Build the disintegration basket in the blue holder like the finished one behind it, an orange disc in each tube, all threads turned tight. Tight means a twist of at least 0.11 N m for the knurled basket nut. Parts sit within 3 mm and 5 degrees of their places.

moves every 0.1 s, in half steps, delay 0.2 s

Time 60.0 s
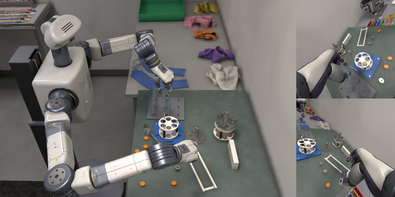C541 R527723429502595530584482551022t516521606i517573607m506544574r491540566l479539560e429703390 L512719515500600500416500554010t515470624i515436625m507455563r490458556l478458551e493700607

L498540481
L500524498
hold
hold
hold
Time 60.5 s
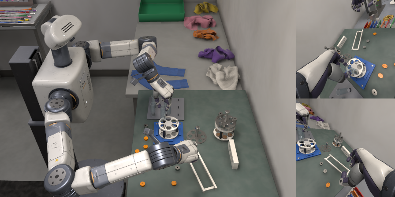C541 R527723429502595530584482551022t516521606i517573607m506544574r491540566l479539560e429703390 L511728504500600500416500554010t515470624i515436625m507455563r490458556l478458551e495704597

hold
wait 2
L498502502
L498506502
L500512502
L500512500t502487496r500499499
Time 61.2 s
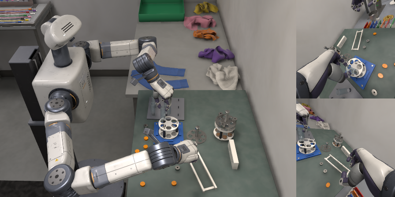C541 R527723429502595530584482551022t516521606i517573607m506544574r491540566l479539560e429703390 L511728504500600500416500554010t515470624i515436625m507455563r490458556l478458551e495704597

L500512500
L500512500
L500512500
L500508500
hold
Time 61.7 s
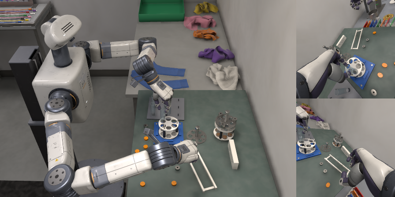C541 R527723429502595530584482551022t516521606i517573607m506544574r491540566l479539560e429703390 L511731504500600500416500554010t515470624i515436625m507455563r490457556l478458551e495706598

hold
L500502500
L500514500
L500528500
L500536500
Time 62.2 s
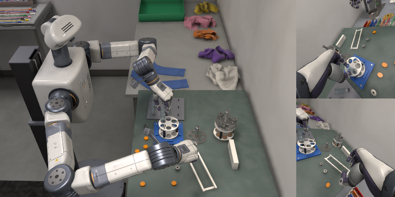C541 R527723429502595530584482551022t516521606i517573607m506544574r490540566l479539560e429703390 L511732504500600500416500554010t515470624i515436625m507455563r490457556l478458551e495706598

L500538500
L500538502
L500536502
L500532500e498510508
L500526500e499506506
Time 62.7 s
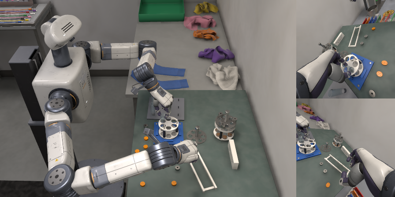C541 R527723429502595530584482551022t516521606i517573607m506544574r491540566l479539560e429703390 L511741504500600500416500554010t515470624i515436625m507455563r490457556l478458551e494711599

L500516500e499504504
Le500502502
hold
hold
hold
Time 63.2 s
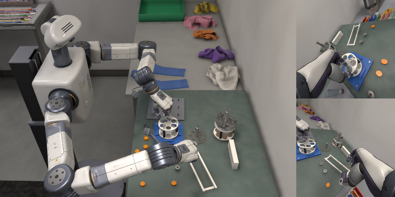C541 R527723429502595530584482551022t516521606i517573607m506544574r491540566l479539560e429703390 L511745504500600500416500554010t515470624i515436625m507455563r490457556l478458551e494713600

R500500500 L500498500
L500494500
L500492500
L500492500
L500496500
L500500500
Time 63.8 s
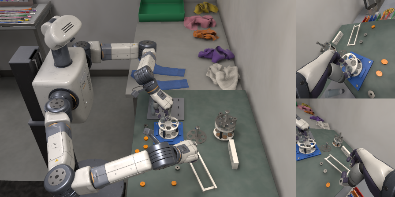C541 R527723429502595530584482551022t516521606i517573607m506544574r491540566l479539560e429704390 L511744504500600500416500554010t515470624i515436625m507455563r490457556l478458551e494712599

L500504500
L500508500
L500508500
L500508500
hold
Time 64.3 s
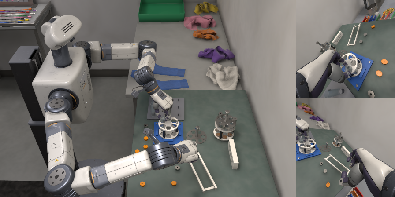C541 R527723429502595530584482551022t516521606i517573607m506544574r491540566l479539560e429703390 L511745504500600500416500554010t515470624i515436625m507455563r490457556l478458551e494713599

hold
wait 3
L500498500
L500494500
L500492500
L500492500
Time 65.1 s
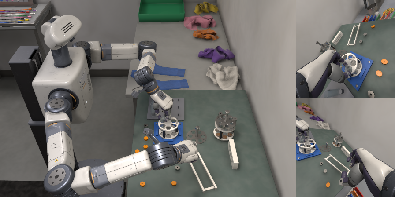C541 R527723429502595530584482551022t516521606i517573607m506544574r491540566l479539560e429703390 L511745504500600500416500554010t515470624i515436625m507455563r490457556l478458551e494713599

L500496500
L500502500
L500506500
L500508500
L500506500
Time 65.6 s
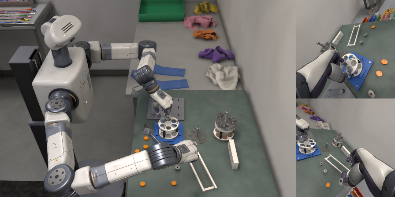C541 R527723429502595530584482551022t516521606i517573607m506544574r491540566l479539560e429703390 L511744504500600500416500554010t515470624i515436625m507455563r490457556l478458551e494712599

L500506500
hold
L500504500
hold
hold
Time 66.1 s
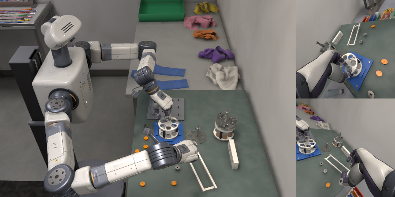C541 R527723429502595530584482551022t516521606i517573607m506544574r491540566l479539560e429703390 L511745504500600500416500554010t515470624i515436625m507455563r490457556l478458551e494713599

hold
L500490500
L500476500
L500464500
L500462500
L500462500
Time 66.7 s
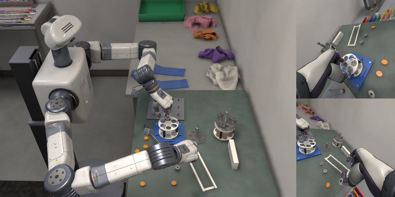C541 R527723429502595530584482551022t516521606i517573607m506544574r491540566l479539560e429703390 L511742504500600500416500554010t515470624i515436625m507455563r490457556l478458551e494712599

L500462500
L500462500
L500464500
L500466500
L500470500
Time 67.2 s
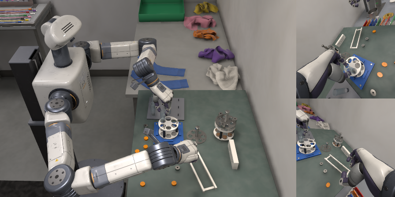C541 R527723429502595530584482551022t516521606i517573607m506544574r491540566l479539560e429703390 L511733504500600500416500554010t515470624i515436625m507455563r490457556l478458551e495707598

L500482500
hold
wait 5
L500502500
L498508502
L498512502498500500500
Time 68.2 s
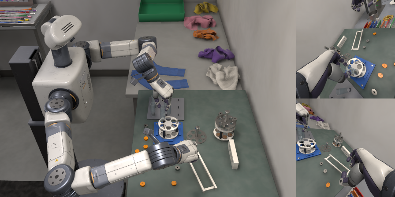C541 R527723429502595530584482551022t516521606i517573607m506544574r491540566l479539560e429703390 L511728504500600500416500554010t515470624i515436625m507455563r490457556l478458551e495704597

L500512502
L502512500498500498500
L500512500
L500512500
L500508500
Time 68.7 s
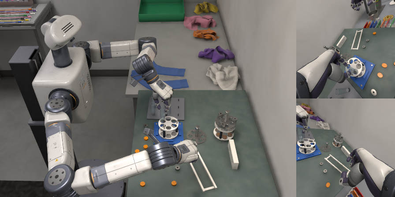C541 R527723429502595530584482551022t516521606i517573607m506544574r491540566l479539560e429703390 L511730504501600499416501554010t515470624i515436625m507455563r490457556l478458551e495706598

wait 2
L500500500
hold
L500502500
L500512500
L500526500
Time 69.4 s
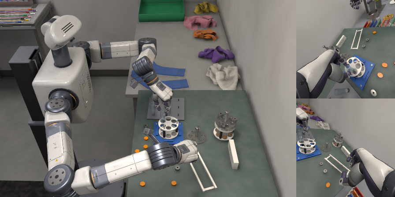C541 R527723429502595530584482551022t516521606i517573607m506544574r491540566l479539560e429703390 L511732504501600499416501554010t515470624i515436625m507455563r490457556l478458551e495707598

L500536500
L500538500
L500538500e498516510
L500536500
L500532500
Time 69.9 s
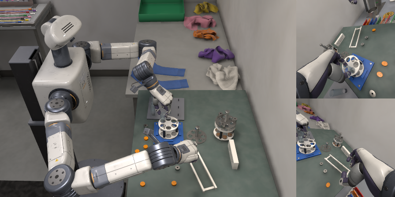C541 R527723429502595530584482551022t516521606i517573607m506544574r491540566l479539560e429703390 L511739504501600499416501554010t515470624i515436625m507455563r490457556l478458551e494711599

L500528500
L500518500
hold
hold
hold
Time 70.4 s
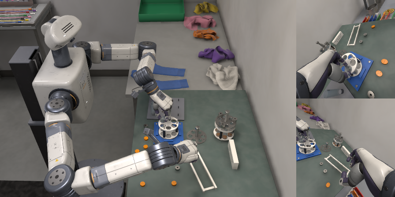C541 R527723429502595530584482551022t516521606i517573607m506544574r491540566l479539560e429704390 L511746504501600499416501554010t515470624i515436625m507455563r490457556l478458551e494714600

hold
Rt501499501i500501502
Rt501496508i498507510
Rt502485516i498519516
Rt500475516i499524514
Rt500473508i501523505
Rt498483501i501512500
Rt498493499i500506499
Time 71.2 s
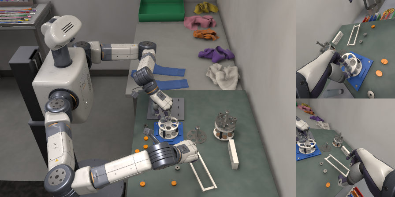C541 R527723429502595530584482551047t518506622i514592624m506544574r490540566l479539560e429704390 L511746504501600499416501554010t515470624i515436625m507455563r490457556l478458551e494714600

Rt498496500i500502500
hold
hold
Rt500512502i500490502 Lt501493498i501507498
Rt500514502i500489502 Lt500499500i500501500
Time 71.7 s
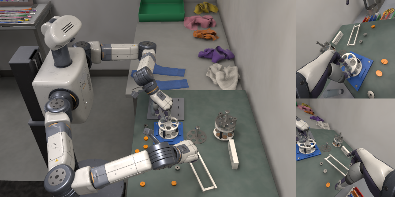C541 R527723429502595530584482551072t515487623i515606624m506544574r491540566l479539560e429704390 L511746504501600499416501554010t515470624i515436625m507455563r490457556l478458551e494714600

Rt500514501i500486501 L500498500t500502500i500498500
Ri500489500 Lt500504500i500496500
Ri500490500 Lt500508500i500493500m500501502r500501502l500501501
Ri500489499 Li500493500m500501506r500501504l500501503
Rt500501498i500489500 Li500496500r500502507l501502506
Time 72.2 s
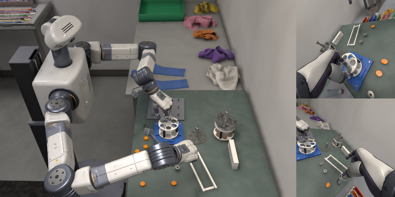C541 R527723429502595530584482551049t515503626i515589626m506544574r491540566l479539560e429704390 L511746504501600499416501554014t515473624i515433625m507455563r490457556l478458551e494714600

Rt500508499i500488500 Lm500500506
Rt500511500i500495500 Lm500500506r500500503l500501502
Rt500511500i500496500 Lr500500502l500500502
Rt500511500 Lr500500502
Rt500501500i500496500r500500499
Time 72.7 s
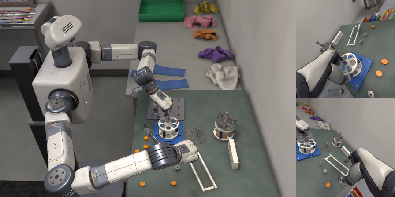C541 R527723429502595530584482551033t515511624i515573626m506544574r491540566l479539560e429704390 L511745504501600499416501554023t515479624i515427625m507456571r490459563l479461556e494714600

Rt500504499i500492498m500500498r500500497l500501498 Lr500500502l500500502
Rt500500499i500499500m500500501r499500500l500501500
Rt500506499i500497499m499500500r499500500l500500499
Rt500502501i500504501m500500501r500500502l500500501 L500498500l501500501
Rt500502500i500499500r500500501 L498486502
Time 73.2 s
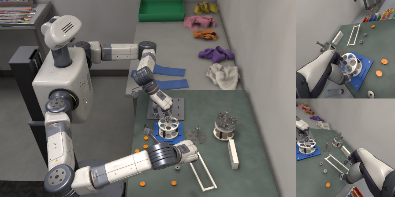C541 R527723429502595530584482551021t515520624i515567625m507544573r490540565l479539558e429704390 L511745504501600499416501554023t515479624i515427625m507456574r490459565l478461559e494714600

Rt500500501i500503501 L496464507
L490450526
L476452558
L466466587502500502500
L458480601e471486592
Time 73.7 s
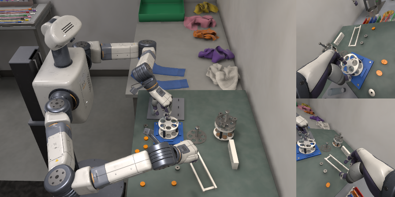C541 R527723429502595531584482551020t515522624i515571626m507544574r490540566l478539559e429704390 L510740506501600499416502554023t515479624i515427625m507456574r490459566l479461560e494711601

L459498599e464496596
L464518586502500500500
L476534560
L489536528
L496530507
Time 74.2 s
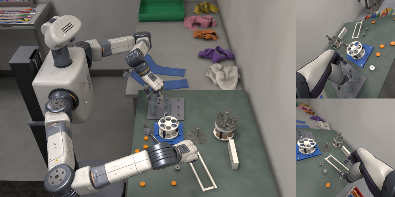C541 R526723429502595530584482551021t515522625i515571626m507544574r490540566l478539559e429704390 L500737530501600499416501554023t515479624i515427625m507456574r490459566l479461560e485711625

L500516500
hold
hold
hold
hold
hold
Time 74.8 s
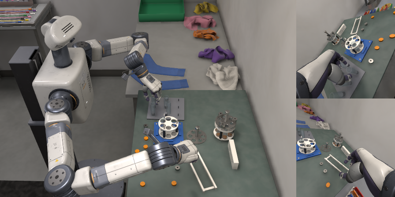C541 R527723429502595530584482551021t515522625i515571626m507544574r490540566l478539559e429704390 L499742532500600500416500554023t515479624i515427625m507456574r490459566l479461560e484713627

hold
L500514500
L502526500
L502530500
L500522500
L500512500
hold
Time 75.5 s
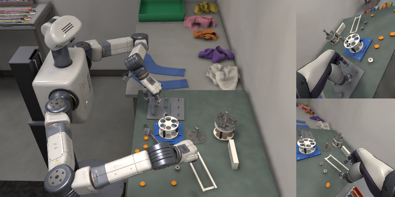C541 R527723429502595530584482551021t515522625i515571626m507544574r490540566l478539559e429704390 L499746532500600500416500554023t515479624i515427625m507456574r490459566l479461560e484716627

hold
hold
Lt500495500i500505500
hold
Li500505500
Lt500496500i500505500
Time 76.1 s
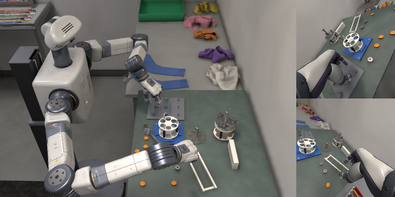C541 R527723429502595530584482551021t515522625i515571626m507544574r490540566l478539559e429704390 L499747532500600500416500554020t515477624i515429625m507456574r490459566l479461560e483717627

Lt500496500i500505500
Li500505500
Lt500499500i500503500
Lt500496499i500505499l500500499
Lt501491498i501509497m500500497r500500497l500500497
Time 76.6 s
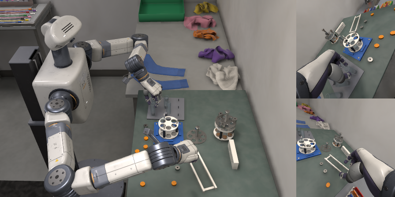C541 R527723429502595530584482551021t515522625i515571626m507544574r490540566l478539559e429704390 L499747532500600500416500554012t515473624i515435626m507456574r490459566l479461560e483717627

Lt501487497i502512496
Lm500500497r500500497l501500497
Lt502486497i502511497m500500497r500500497l501499498
Lm500500497l501499498
Lm500500497r500500497l500500498
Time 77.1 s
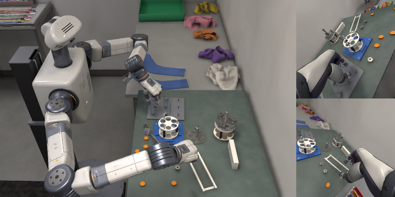C541 R527723429502595530584482551021t515522625i515571626m507544574r490540566l478539559e429704390 L499747532500600500416500554010t515472624i516437625m507456571r490459562l479461556e483717627

hold
L500498500i501513496m500500497r500500497l500500498
L500482500
L500464500
L500450500t501487496m500499497r499499498l500499498
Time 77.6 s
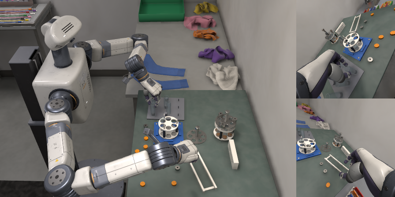C541 R527723429502595530584482551021t515522625i515571626m507544574r490540566l478539559e429704390 L499746532500600500416500554010t515471625i515437625m507456566r491460558l479460553e483716627

L501444496
L509430488
L518416473r500498499l500499499
L532416450
L545428428e533448426
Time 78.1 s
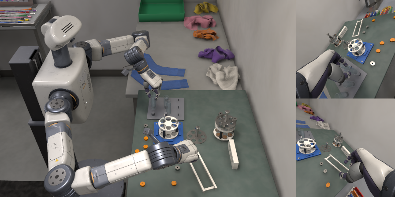C541 R527723429502595530584482551021t515522625i515571626m507544574r490540566l478539559e429704390 L500733530500600500416500554010t515471624i515437625m507455563r490459556l478459551e486710625

L557448413
L565468406
L565488404
L565502404
L556524416
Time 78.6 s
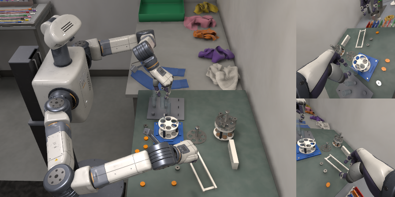C541 R527723429502595530584482551021t515522625i515571626m507544574r490540566l478539559e428703390 L514719509500600500416499554010t515471624i515437625m507455563r490457556l478458551e494698601

L543542436
L525548465
L511540488
L502524500
L500510502
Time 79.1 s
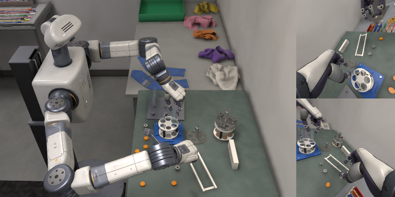C541 R527723429502595530584482551021t515522625i515571626m507544574r490540566l478539559e429703390 L524726495500600500416500554010t515471624i515437625m507455563r490457556l478458551e496701589

hold
hold
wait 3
L500502500
L500508500
L500512500500500502500
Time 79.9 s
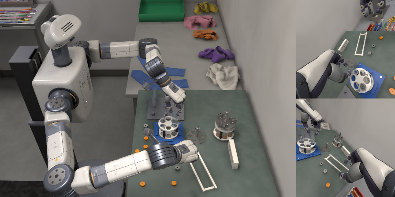C541 R527723429502595530584482551021t515522625i515571626m507544574r490540566l478539559e429703390 L524728496500600500416500554010t515471624i515437625m507455563r490457556l478458551e496703589

L500512502
L500510502
L500510500e501498506
L500512500
L500508500
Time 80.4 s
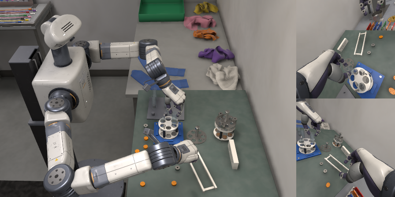C541 R527723429502595530584482551021t515522625i515571626m507544574r490540566l478539559e429703390 L523730496499600500416500554010t515471624i515437625m507455563r490457556l478458551e496704590

hold
hold
L500502500
L500514500
L500528500
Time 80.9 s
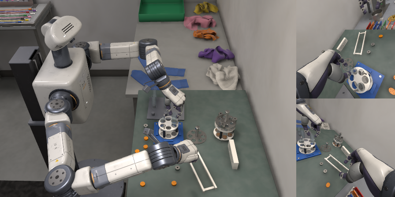C541 R527723429502595530584482551021t515522625i515571626m507544574r490540566l478539559e429704390 L523732496499600500416500554010t515471624i515437625m507455563r490457556l478458551e496704590

L500536500
L500538500
L500538500
L500536500
L500532500
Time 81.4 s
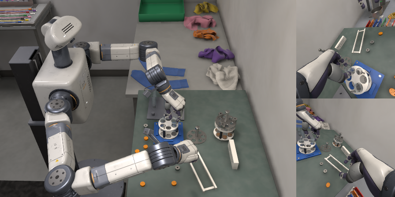C541 R527723429502595530584482551021t515522625i515571626m507544574r490540566l478539559e429704390 L523739496499600500416500554010t515471624i515437625m507455563r490457556l478458551e496708591

L500528502
L500516500
L500506500
L500506500500500500500
hold
hold
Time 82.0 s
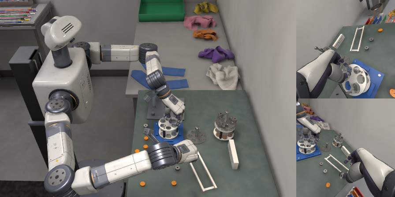C541 R526723429502595530584482551021t515522625i515571626m507544574r490540566l478539559e429704390 L523745496500600500416500554010t515471624i515437625m507455563r490457556l478458551e495712591

hold
L500500500
L500496500
L500494500
L500492500
hold
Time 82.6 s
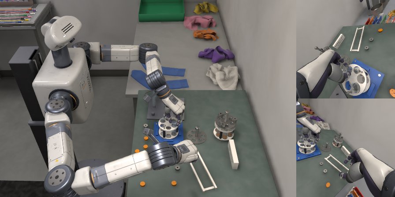C541 R527723429502595530584482551021t515522625i515571626m507544574r490540566l478539559e429704390 L523745496500600500416500554010t515471624i515437625m507455563r490457556l478458551e495712591

L500500500
L500506500
L500508500
L500508500
L500506500
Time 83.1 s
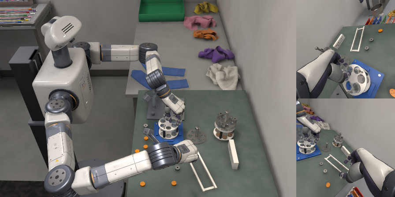C541 R527723429502595530584482551021t515522625i515571626m507544574r490540566l478539559e429704390 L523744496500600500416500554010t515471624i515437625m507455563r490457556l478458551e495712591

L500506500
hold
hold
hold
hold
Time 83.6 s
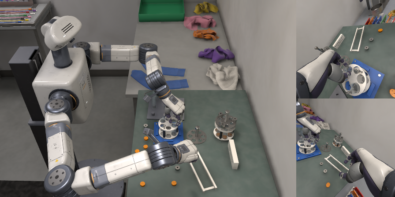C541 R526723429502595530584482551021t515522625i515571626m507544574r490540566l478539559e429704390 L523745496500600499416500554010t514471624i515437625m507455563r490457556l478458551e495712591

L500500500
L500496500
L500494500
L500492500
L500496500
L500500500
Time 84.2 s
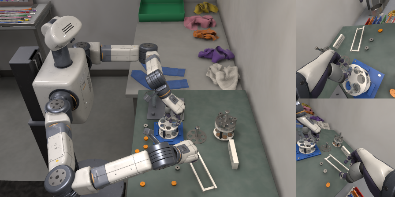C541 R527723429502595530584482551021t515522625i515571626m507544574r490540566l478539559e429704390 L524744496499600500416500554010t514471624i515437625m507455563r490457556l478458551e495712591

L500506500
L500508500
L500508500
L500506500
hold
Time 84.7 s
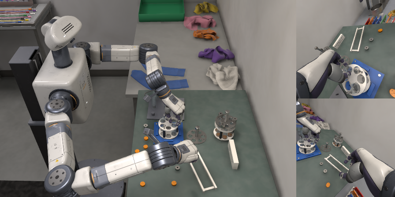C541 R527723429502595530584482551021t515522625i515571626m507544574r490540566l478539559e429704390 L523745496500600500416500554010t514471624i515437625m507455563r490457556l478458551e495712591

L500506500
hold
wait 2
L500490500
L500476500
L500464500e502472500
